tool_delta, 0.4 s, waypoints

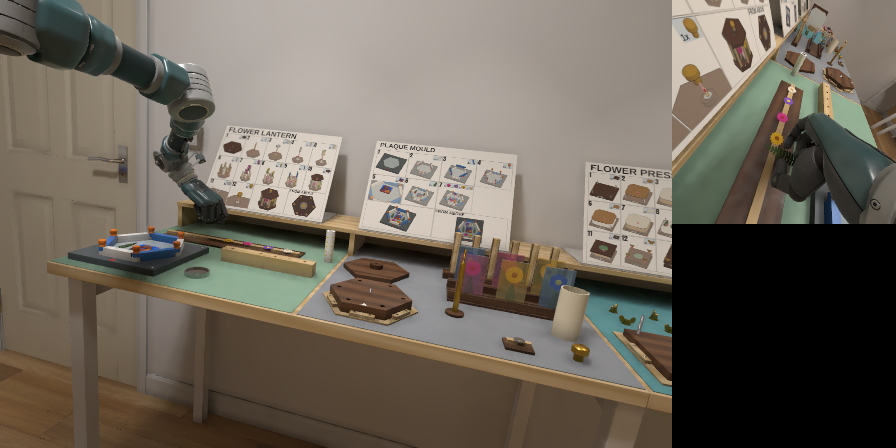R -340 277 1140, 7 97 21, 94 0 -34, 8, tips 18 30 106, 18 63 108, 6 44 68, -10 41 60, -22 40 54. Base. Camera 334, 2 20 98, 99 -10 0

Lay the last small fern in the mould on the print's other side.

R427498446486483491497t500501499i500497499m500500500r500500500l500499501 B500500500
